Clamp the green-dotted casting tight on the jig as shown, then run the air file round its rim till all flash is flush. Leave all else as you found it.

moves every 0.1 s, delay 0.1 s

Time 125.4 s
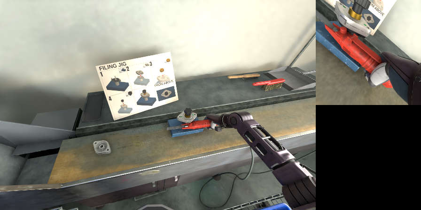C545 R566641347489599497470500595000t518543592i519547601m505526580r491529586l480538584e594593261 E522545

R501473486502495495500r500497497
R499465493504491491500i498488494r501496496l503496497
R496462501505488489500r501496495l503496497
R492462508505486487500r501497497l503496497
R489464510504485486500i500487493r500499499
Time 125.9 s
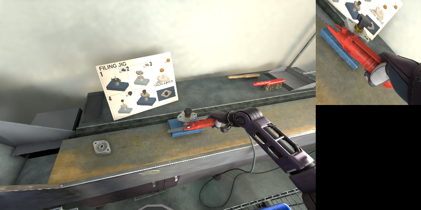C545 R566627345505600503457499590000t518543591i517547601m505526580r492526583l481535582e598587261 E522545

R487465510505485486500
R486465510505486487500
R483467510505486487500l503497497
R481468511505486486500l503496496
R478471510505485486500l503495495
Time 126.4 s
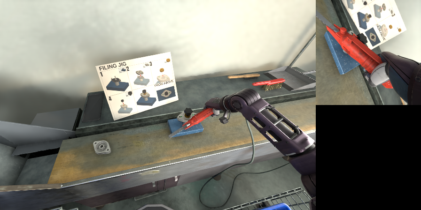C545 R561612350524596514438504578000t519544589i522547601m505526580r492526583l482535581e596579270 E522545

R477472510505485487500i495487493
R476473510505486487500m500495491r500499499l504495495
R474475510504486487500t501521483l504495495
R472477509504486487500e485481519
R470479509505486486500e486475518
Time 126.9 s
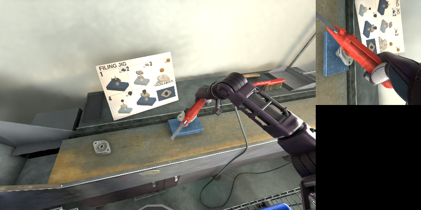C545 R549599356542585532422516560000t519544588i522546600m505526580r492526583l482533579e589571278 E522545

R470480509506486486500e486472517
R469482508505486486500
R468484507504485487500
R466487506504485487500
R466489506505486487500e480484513
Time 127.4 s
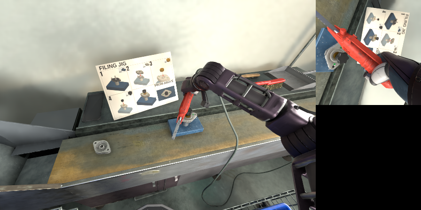C545 R536591361550571549415529544000t519544588i522546600m505526580r492526583l482533579e581561286 E522545

R466490504505486486500e479478513
R468491503505486486500e480481511
R469494501505486486500e480488510
R471496500504486487500e482492508
R473497498504486487500
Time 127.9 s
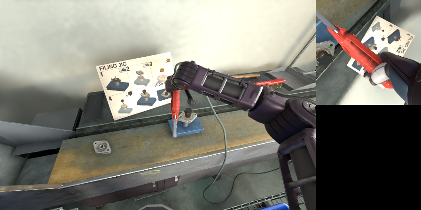C545 R519588363551551570416548526000t519544588i522546600m505526580r492526583l482533579e571554292 E522545

R476498497505486487500
R479500496505485486500
R484503495504486486500
R491505493504486486500
R496505494503489489500
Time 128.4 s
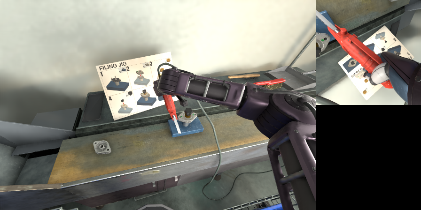C545 R510588362542533585425565512000t519545588i522546600m505526580r492526583l482533579e567552293 E522545

R499501496502494494500
R499499498500498498500
hold
hold
Rt505520484i496491497m500500496r501499496l503496494
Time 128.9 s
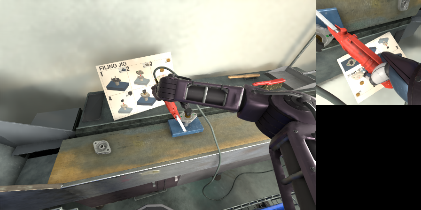C545 R510589362539528588428569509000t519545588i522546600m505526580r492526583l482533579e567552293 E522545

Rt508520484i496489494m500497493r501495492l504494493
hold
Ri496487493r501496495
Rt505518485m500497493r500498497
Rr500498498
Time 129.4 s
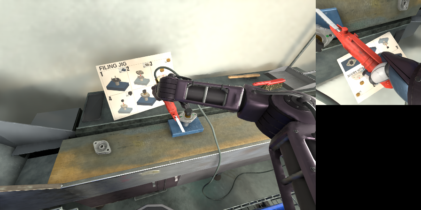C545 R510589362539528588428569509000t524547586i517546599m505526579r493524579l483531577e567552293 E522545

Rt503517486i500489495m500498494r500499499
Ri502491496
hold
hold
Rt506517485
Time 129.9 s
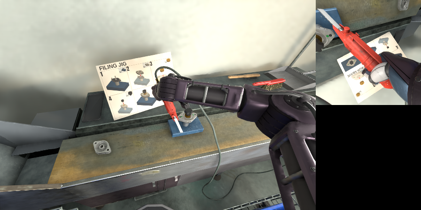C545 R510589362539528588428569509000t527547586i520545598m505527578r493524579l483531577e567552293 E522545

hold
hold
hold
hold
Ri497490496
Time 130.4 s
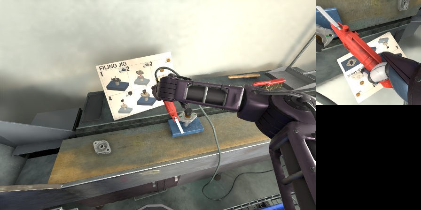C545 R510589362539528588428569509000t530547586i521545598m505526578r493524579l484531577e567552293 E522545

hold
hold
hold
hold
hold
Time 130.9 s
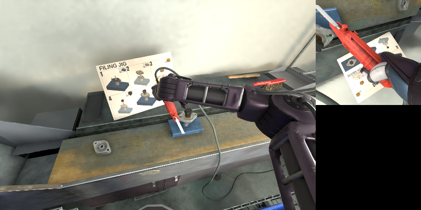C545 R510589362539528588428569509000t531547586i522545598m505526578r493524579l484531577e567552293 E522545

hold
hold
hold
hold
hold
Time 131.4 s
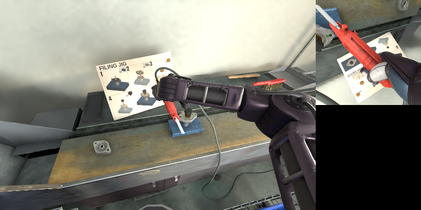C545 R510589362539528588428569510000t531547586i522545598m505526578r493524579l484531577e567552293 E522545

hold
hold
hold
hold
hold
